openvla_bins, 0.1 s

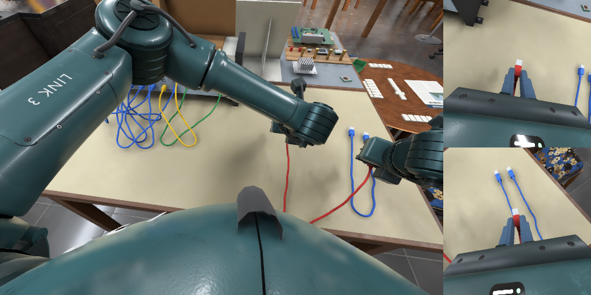R 364 34 456, 32 11 94, 84 42 -33, 13. L 187 -61 540, 13 -10 99, 98 14 -11, 13. Base. Head 8 52. Camera 462, 0 -62 -79

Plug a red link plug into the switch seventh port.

113 118 129 128 125 124 0 113 118 123 128 128 128 1 128 128 128 128 128
